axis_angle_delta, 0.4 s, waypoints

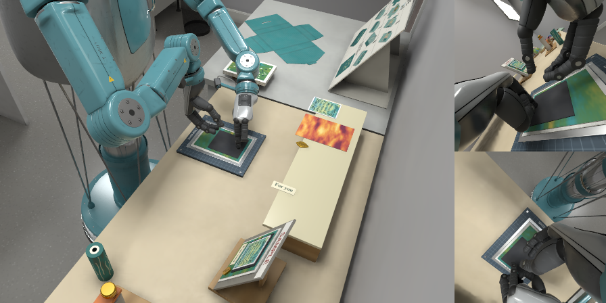R 357 -172 74, 77 -28 -57, -54 20 -82, 14, tips 15 32 124, 24 61 125, 6 61 125. L 423 -183 24, 3 -41 -91, -7 91 -41, 0, tips 21 -44 80, 17 -48 125, 6 -43 74. Base. Camera 441 -908 764, -5 68 -73, 99 10 3

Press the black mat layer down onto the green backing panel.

right position: 0.0 0.0 0.0; gripper: 1.4; thumb: 0.0 0.0 0.0; index: 0.0 -0.1 0.0; middle: 0.0 -0.1 0.0
left position: -0.3 0.7 1.1; rotation: -0.50 -0.17 0.85 1.2; thumb: 0.0 -0.1 0.0; index: -0.1 -0.3 0.1; middle: 0.0 0.0 0.0
base: 0.0 0.0 0.0
